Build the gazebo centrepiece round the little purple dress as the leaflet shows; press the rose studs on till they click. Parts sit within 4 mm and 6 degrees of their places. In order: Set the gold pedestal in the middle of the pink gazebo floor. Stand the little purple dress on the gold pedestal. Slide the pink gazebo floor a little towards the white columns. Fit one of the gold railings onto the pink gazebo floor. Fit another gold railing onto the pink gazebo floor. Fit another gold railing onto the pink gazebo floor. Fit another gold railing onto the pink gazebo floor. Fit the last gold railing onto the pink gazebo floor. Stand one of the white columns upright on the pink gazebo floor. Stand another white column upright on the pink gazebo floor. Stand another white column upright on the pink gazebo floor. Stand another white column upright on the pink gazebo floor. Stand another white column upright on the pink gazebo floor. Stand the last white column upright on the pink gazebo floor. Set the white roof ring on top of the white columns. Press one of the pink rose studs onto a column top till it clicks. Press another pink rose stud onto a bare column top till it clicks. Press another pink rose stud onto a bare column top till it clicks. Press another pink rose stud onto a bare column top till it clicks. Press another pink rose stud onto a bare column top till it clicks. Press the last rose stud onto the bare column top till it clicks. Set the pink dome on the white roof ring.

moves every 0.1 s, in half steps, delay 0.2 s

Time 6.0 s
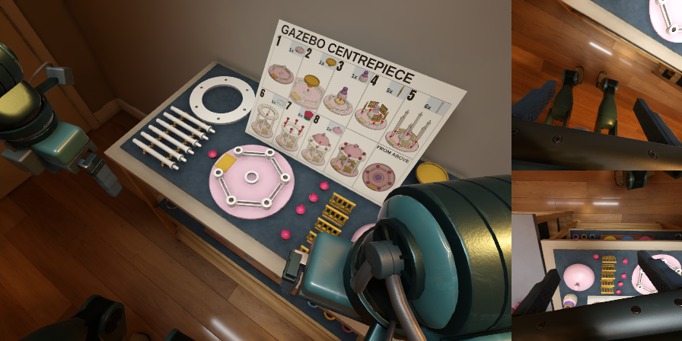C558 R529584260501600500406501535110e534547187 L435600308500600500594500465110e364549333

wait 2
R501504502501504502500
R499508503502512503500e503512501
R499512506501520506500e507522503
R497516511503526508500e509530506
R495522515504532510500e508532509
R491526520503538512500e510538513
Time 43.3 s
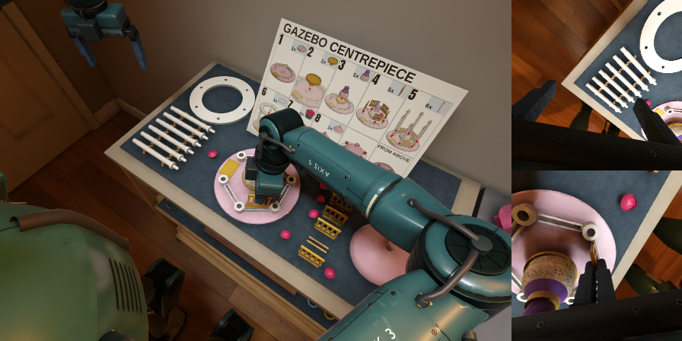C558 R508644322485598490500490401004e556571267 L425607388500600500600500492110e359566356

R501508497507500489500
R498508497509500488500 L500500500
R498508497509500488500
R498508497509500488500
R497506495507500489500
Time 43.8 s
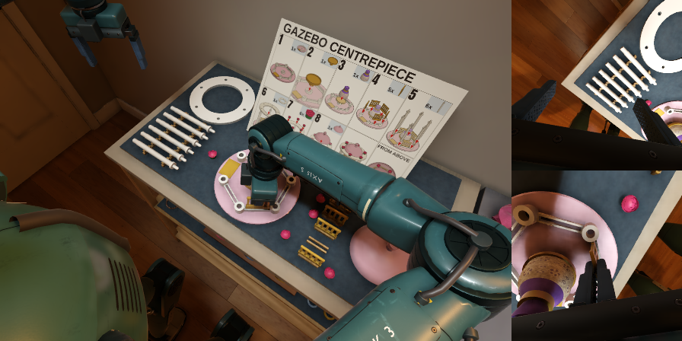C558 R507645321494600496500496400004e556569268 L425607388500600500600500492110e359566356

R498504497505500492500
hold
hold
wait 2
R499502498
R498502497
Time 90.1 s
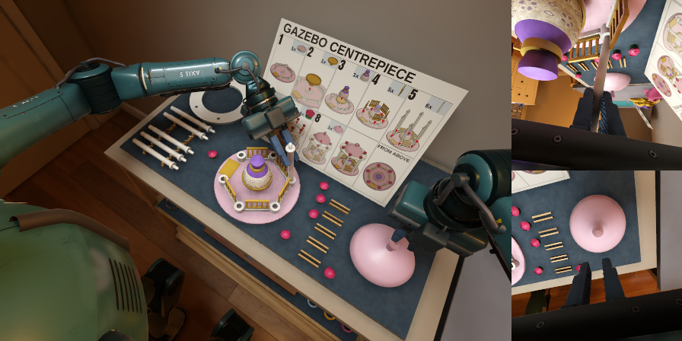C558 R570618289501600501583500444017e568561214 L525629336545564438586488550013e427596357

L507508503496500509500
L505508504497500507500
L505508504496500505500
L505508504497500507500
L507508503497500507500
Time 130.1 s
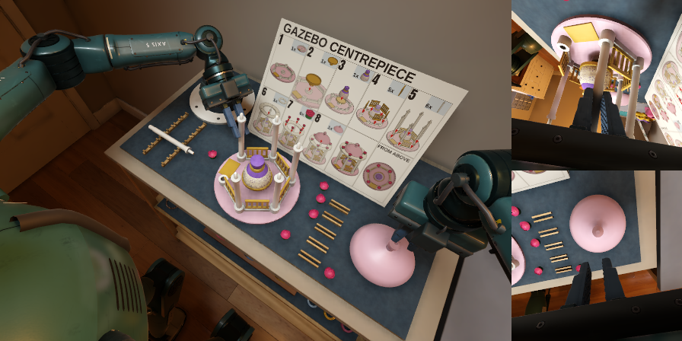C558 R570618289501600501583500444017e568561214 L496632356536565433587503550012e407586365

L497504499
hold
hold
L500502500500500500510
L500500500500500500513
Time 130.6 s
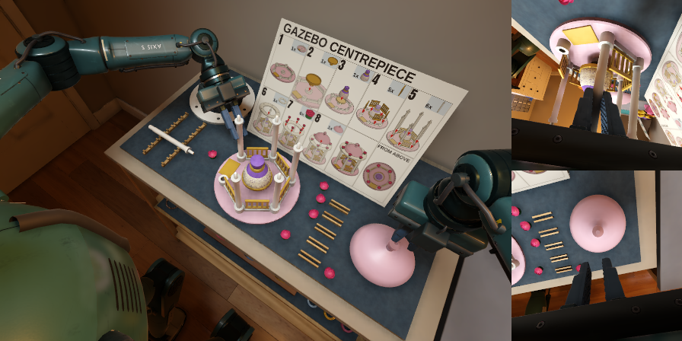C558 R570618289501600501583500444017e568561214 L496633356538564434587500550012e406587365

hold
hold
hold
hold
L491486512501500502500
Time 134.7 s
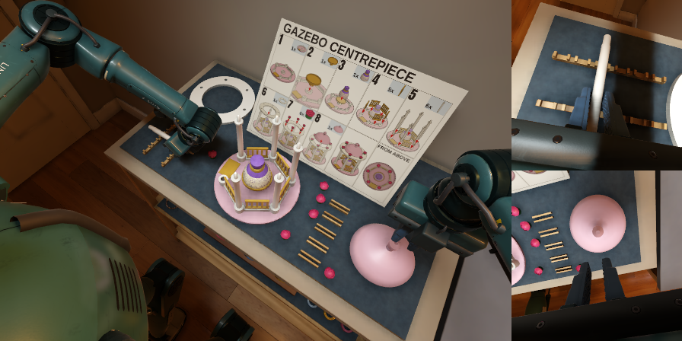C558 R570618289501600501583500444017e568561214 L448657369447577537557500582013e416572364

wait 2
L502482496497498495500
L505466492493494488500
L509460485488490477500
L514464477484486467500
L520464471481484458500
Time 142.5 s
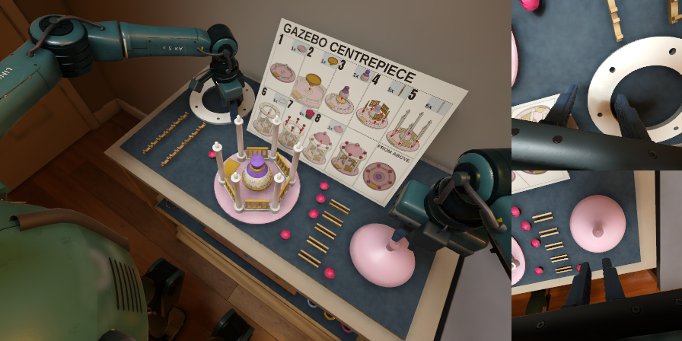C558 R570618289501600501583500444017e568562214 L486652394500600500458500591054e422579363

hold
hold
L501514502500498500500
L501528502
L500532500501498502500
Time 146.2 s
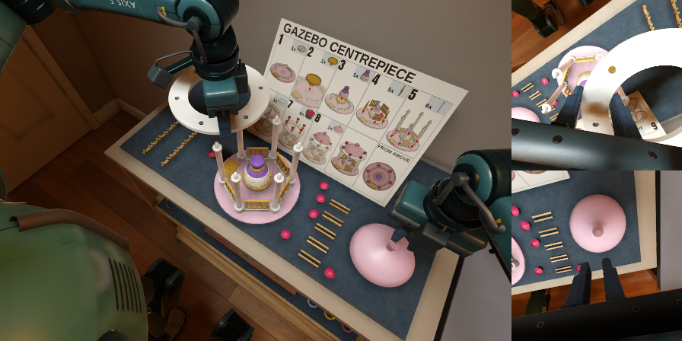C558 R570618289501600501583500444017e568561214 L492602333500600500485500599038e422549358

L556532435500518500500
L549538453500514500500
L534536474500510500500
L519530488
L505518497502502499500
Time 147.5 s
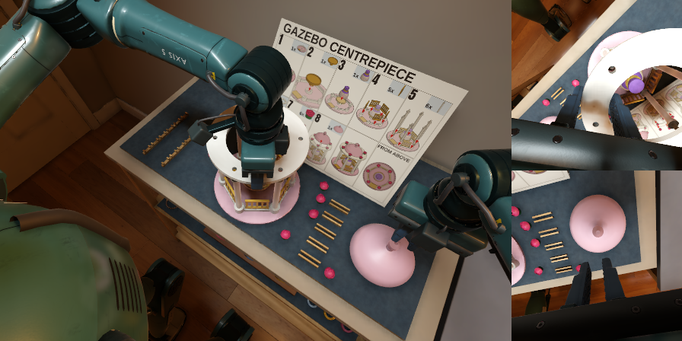C558 R570618289501600501583500444017e568561214 L506612317499600500501500600038e439553351

hold
L500502500
L501506502502500499500
L499508503
L499510503503500501500
L499510503
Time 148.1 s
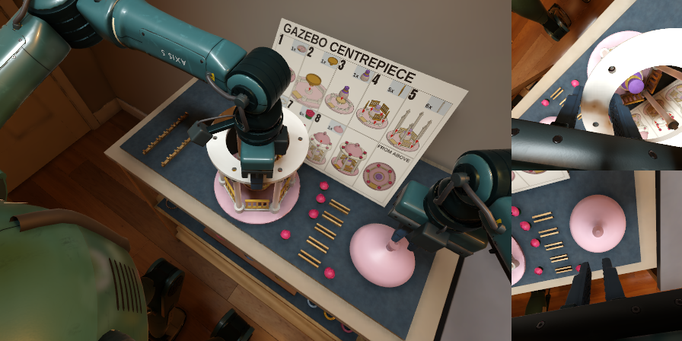C558 R570618289501600501583500444017e568561214 L505613318500600500501500600038e439553352

L498510501
L498510501
L500510500e500500500
L500510500e503500498
L500510500e500500500
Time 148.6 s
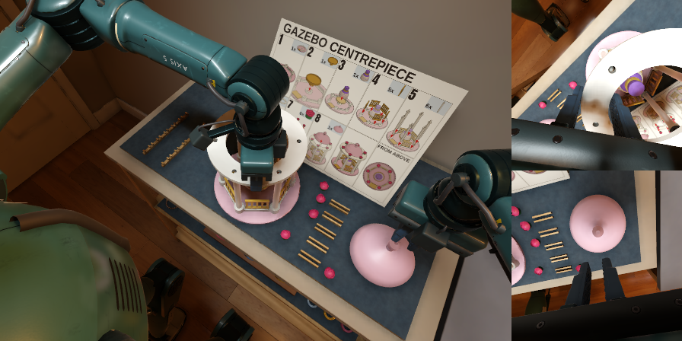C558 R570618289501600501583500444017e568561214 L505616318499600500501500600038e439554352

L500510500e500502500
L500508500
L500508500
L500510500
L501508502
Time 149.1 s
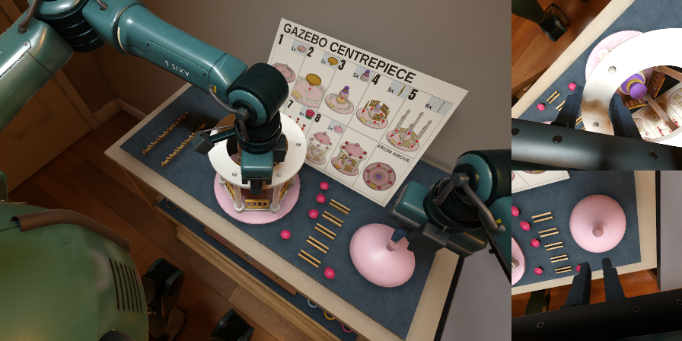C558 R570618289501600501583500444017e568561214 L505618318499600500501500600038e439555352

hold
L500500500
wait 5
L498498501500500500512
hold
hold
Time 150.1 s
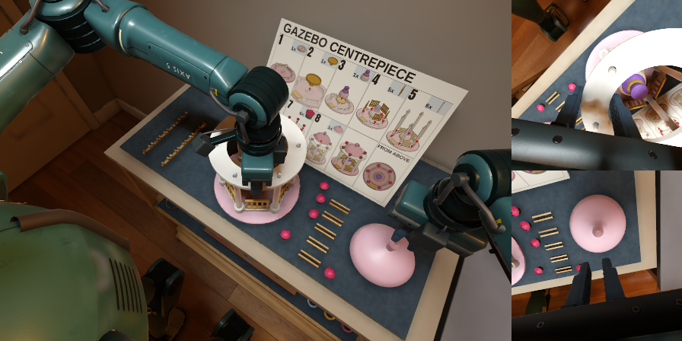C558 R570618289501600501583500444017e568561214 L505619318499600501501499600038e439556352

hold
hold
hold
R492512517500502500500 L497480502499498498500
R483524537500506500505 L490462506
R474536556500510500500 L466462526500494500500
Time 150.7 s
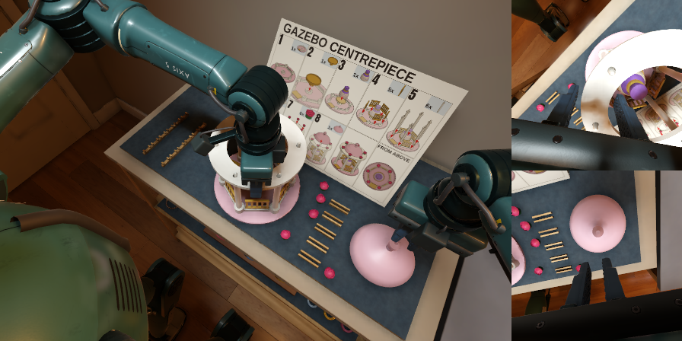C558 R569619290501600501583500444017e568561215 L505617318500600500500500600050e439555352

R468542569500512500508 L440476544500488500500
R464550579500512500500 L424488559500486500500
R461552585500514500504 L417494568500486500500
R461554585500514500500 L415500572499486503500
R459552586502514499503e479514595 L413502573499486503500
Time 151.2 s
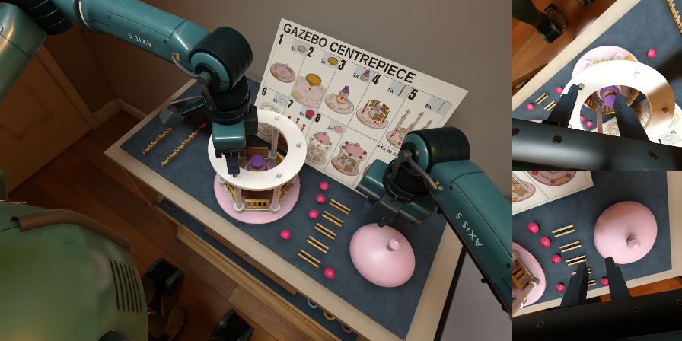C558 R561630309500600501576500435029e568563235 L490611330501600500491500600050e421552360

R460552584502514499500e473514592 L415506572500488500500
R461552581500512500503e468524588 L416506573500488500500e399510511
R467546572500512500500e468528577 L416508573498488501500e403510503
R472540562502510499500 L418508572500488500500
R481534542502506499500 L418510572501486502500
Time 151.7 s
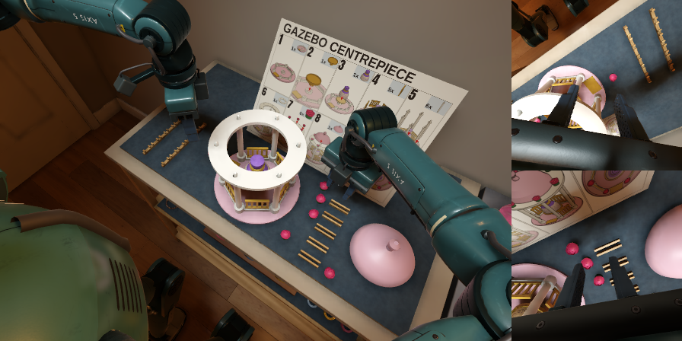C558 R551644330500600500568500426035e561568259 L468612349500600500479500598050e394555364

R489528523 L417512575501484502500
R498516508 L420514576500484500500
L423516574500484500500
L430518565500484500500
R500500500500502500500 L440518556500484500500
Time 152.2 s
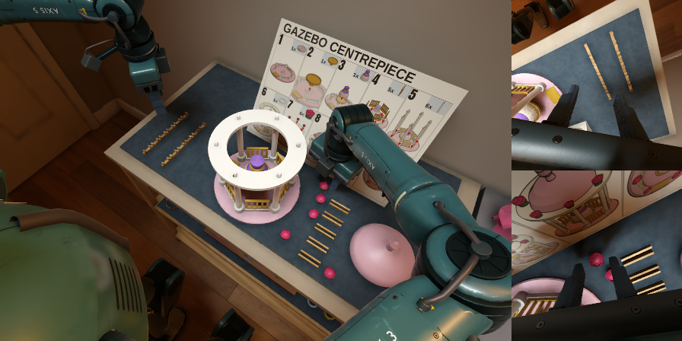C558 R549650336501600501566500425035e558572265 L447616369500600500466500594050e372561361

L458514542500488500500
L471510530501492502500
L485506514
L495502503
hold
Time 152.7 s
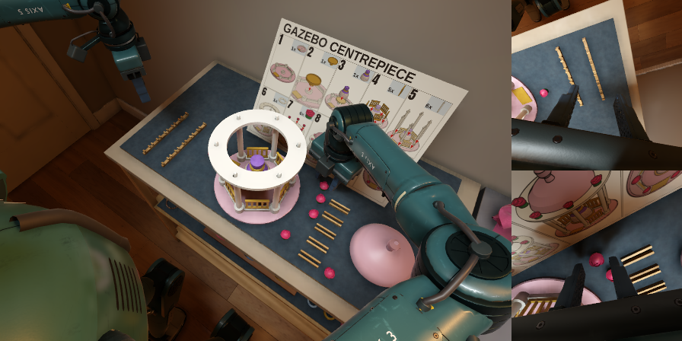C558 R549650337501600501565500424035e558572266 L436619379500600500457500590050e364564358

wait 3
L503500501
hold
L502500499
hold
hold
R500514500
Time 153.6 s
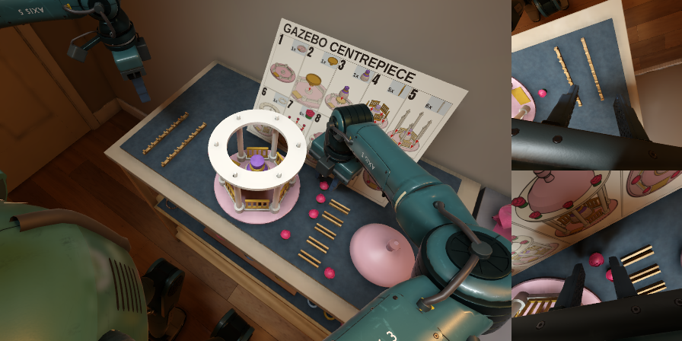C558 R549650337501600501565500424035e558572265 L437619379500600500457500590050e365564358

R500530500
R500536500
R500530500
R500518500
hold
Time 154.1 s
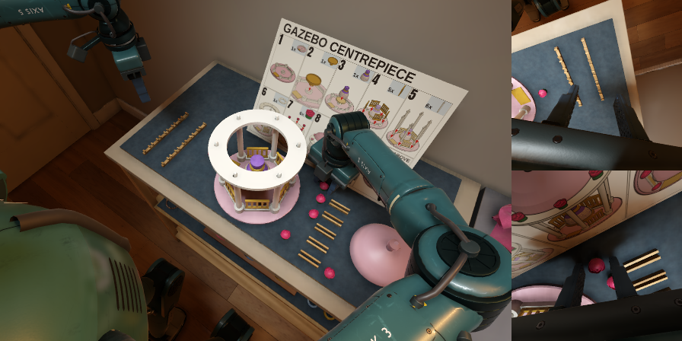C558 R549656337501600500565500424035e557575266 L437619379500600500457500590050e365564358

hold
R500500500501500502483
hold
hold
hold
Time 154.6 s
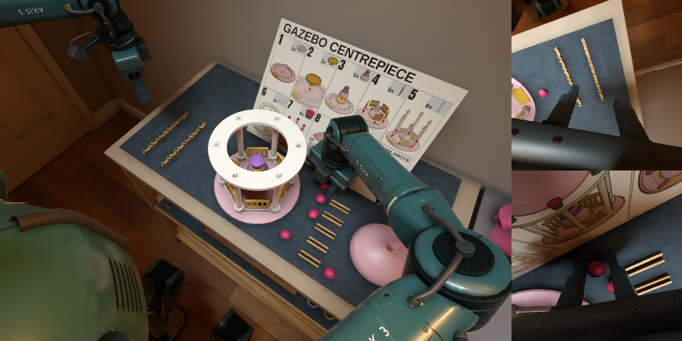C558 R549657336500600501565501424024e557576266 L437619379500600500457500590050e365564358

hold
hold
R503478501500498500494
R507456500
R514432500
R519418500499498498500
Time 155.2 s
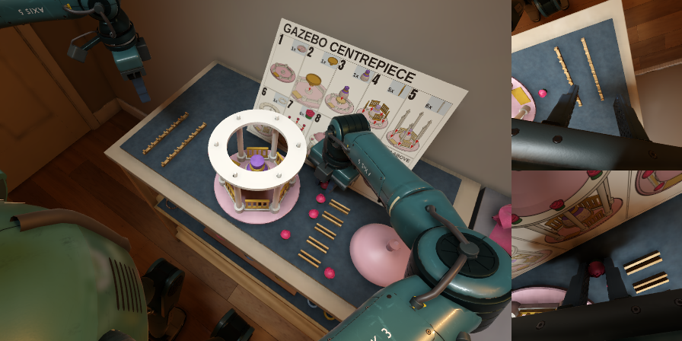C558 R549652337500600501566501425022e558574265 L437619379500600500457500590050e365564358

R513402502499496498500
R500394500500496500500
R478394502498496501500
R454402502498496501500
R432414504498496501500e482448509
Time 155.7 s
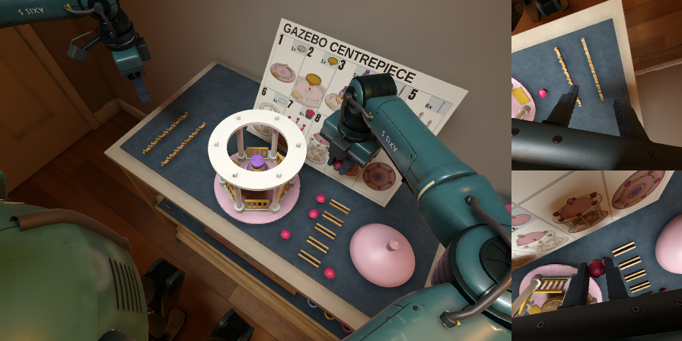C558 R550627337500600501568501426022e558562262 L437619379500600500457500590050e365564358

R422426504500496500500 Le499492498
R422442504500496500500
R431460503
R450484503498498501500
R468502501
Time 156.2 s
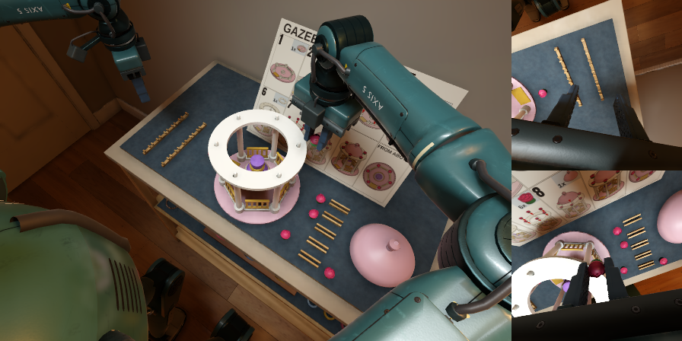C558 R532609338500600501570500429022e554552266 L437619379500600500457500590050e365563358

R484508501
hold
hold
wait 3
R500504500
R499508503
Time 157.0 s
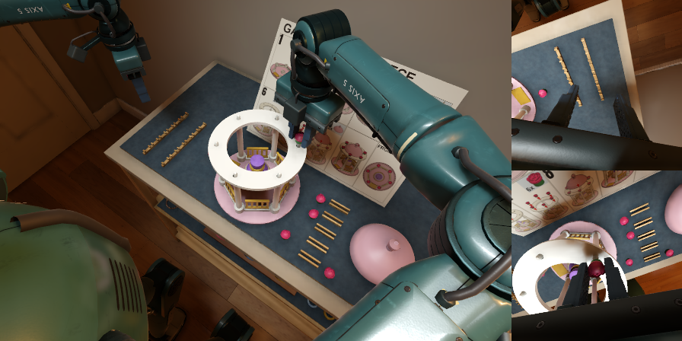C558 R527610338500600500571500429022e552552268 L437619379500600500457500590050e365563358

R499512503
R498512501
R500510500
R500508500
R500510500
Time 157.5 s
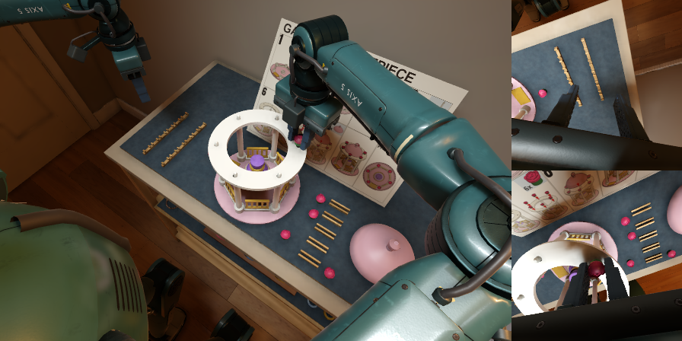C558 R527612338500600500571500429022e552553268 L437619379500600500457500590050e365563358

R500510500
hold
R500502500
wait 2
R500506500500500500490
R500510500
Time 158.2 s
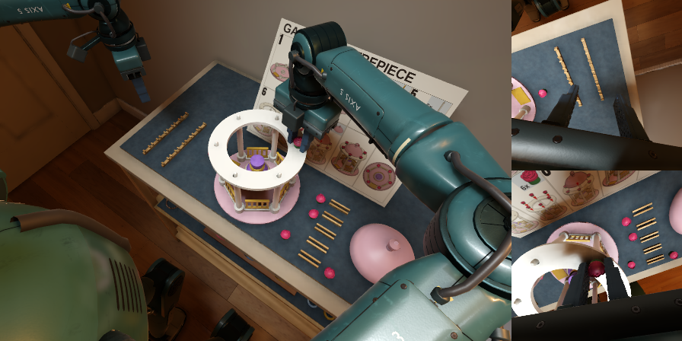C558 R527614338500600500571500429022e553554268 L437619379500600500457500590050e365563358

R500514500
R502520499
R501526497
R501530497
hold
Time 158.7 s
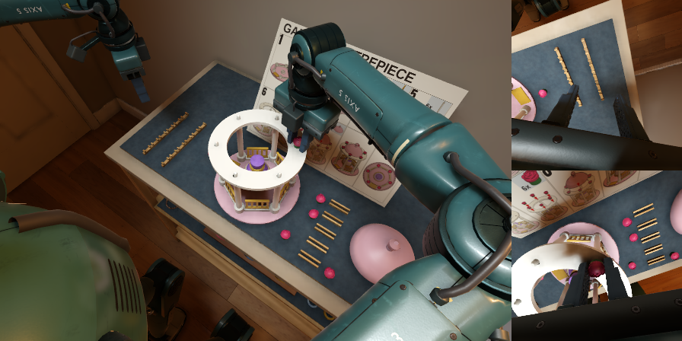C558 R527614339500600501571501429022e553554268 L436619379500600500457500590050e365563358

R503530498
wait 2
R501522497
R501514497
R502508499
R502502499498500501512
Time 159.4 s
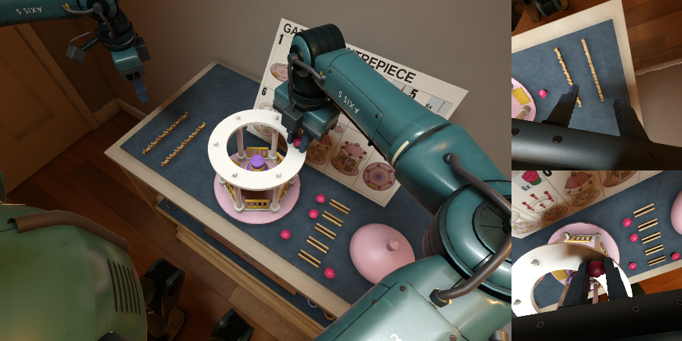C558 R527615339501600501571501429022e553554268 L436619379500600500457500590050e365563358

hold
R499500498
hold
R500498500
hold
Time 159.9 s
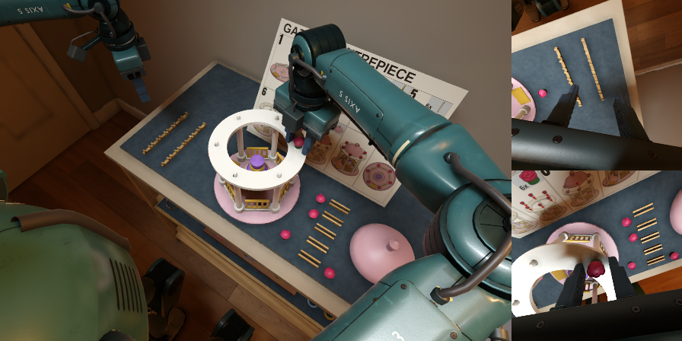C558 R527615338500600501571500429034e553554268 L437619379500600500457500590050e365563358

hold
hold
R500482500
R500464493500504500500
R504458472499518503500
R508466448496536505500
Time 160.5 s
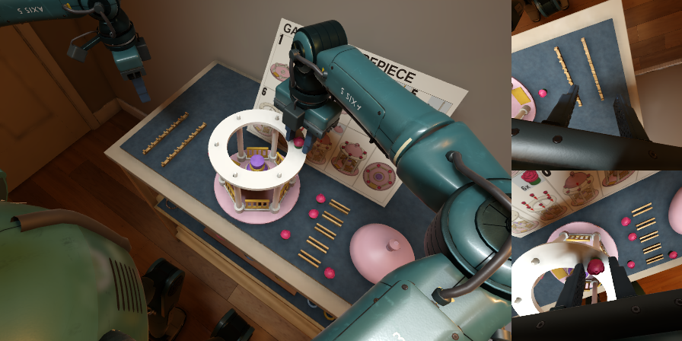C558 R527611338500600500570500429034e553552267 L437619379500600500457500590050e365563358

R508480429495548508500
R505496421495554508500
R502512419495556510500
R501526422495556510503
R497544427497556511500e528512428
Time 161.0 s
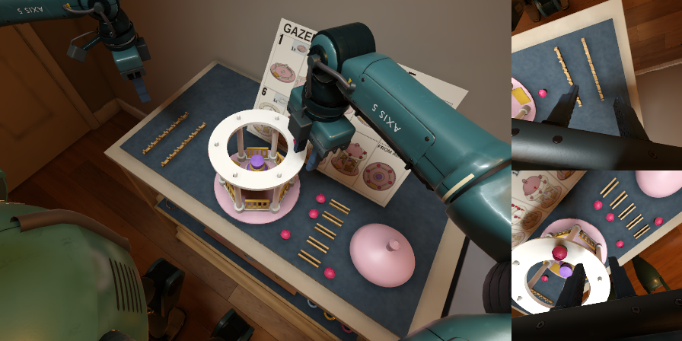C558 R528607320493600499535501406034e560550252 L437619379500600500457500590050e365563358

R493560431499554510500
R490578443499552510500
R489594460499548510500
R489604479501540509500
R489604493501532506500
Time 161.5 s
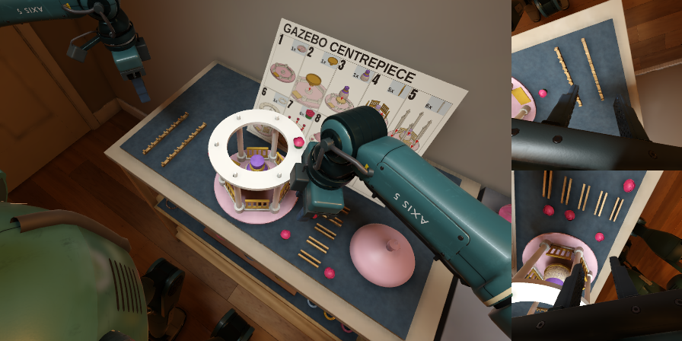C558 R526625304484599504487502401037e567557236 L437619379500600500457500590050e365563358

R488592500500522504500
R489578505499516503500
R493558507501510502500
R496540505503506501500e498512513
R499520503
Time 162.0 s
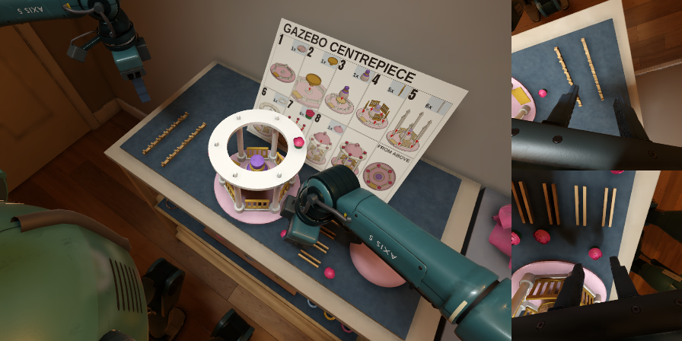C558 R524647304481598508468501405037e568567239 L437619379500600500457500590050e365563358

R500506500500500500500
hold
hold
R497514502
R494530501
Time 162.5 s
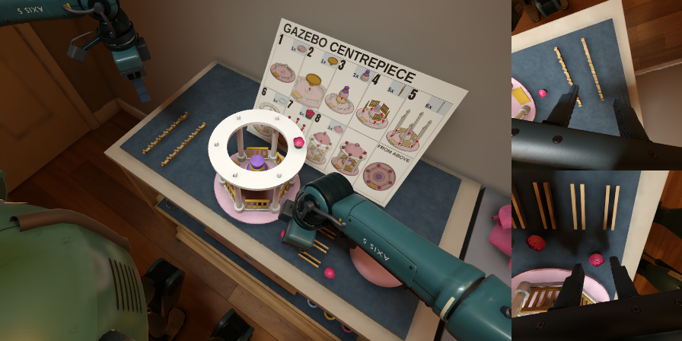C558 R523650304481598508467502406037e568567240 L437619379500600500457500590050e365563358

R494536501498500501500
R497530502
R498516501
R499506498
hold
